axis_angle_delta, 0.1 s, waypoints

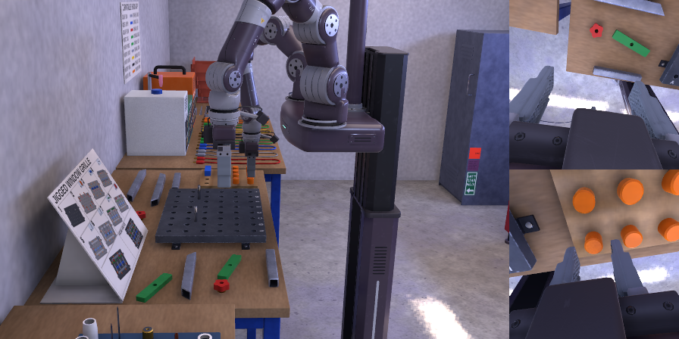R 230 -350 66, 0 0 -100, 0 -100 0, 40. L 322 433 301, 0 0 -100, 0 -100 0, 94. Base. Camera 310 1671 692, -4 -96 -29, -100 4 2

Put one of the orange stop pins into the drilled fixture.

right position: 0.1 0.0 -2.5; rotation: -0.49 -0.85 -0.19 0.2
left position: 0.0 0.0 0.0
base: 0.0 0.0 0.0
